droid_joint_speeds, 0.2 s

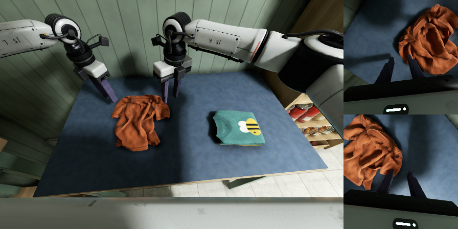R joints 88 8 -89 68 -89 85 23, 526 7 72, -1 9 -100, 59 -80 -8, 44. L joints 97 46 -104 85 -81 78 3, 527 259 71, 1 -8 -100, -57 -82 6, 45. Torso joints 321. Base. Head 0 54. Camera 143 0 480, 58 0 -81, 0 -100 0

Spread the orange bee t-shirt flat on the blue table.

[0.00, -0.15, -0.06, -0.15, -0.03, 0.05, 0.47, 0.65, -0.01, -0.10, -0.05, -0.02, -0.04, 0.00, 0.43, 0.65, -0.002, 0.000, 0.000, 0.00, 0.00, 0.00]
